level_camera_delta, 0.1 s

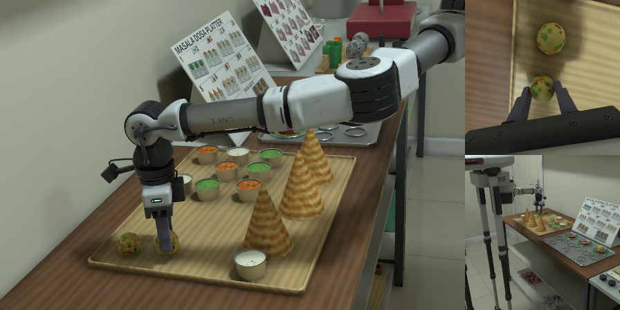R -177 587 969, 0 100 0, -6 0 100, 41. Base. Camera 631, -4 41 91, 100 10 0

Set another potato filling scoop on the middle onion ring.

R509469518500500500498 B500500500
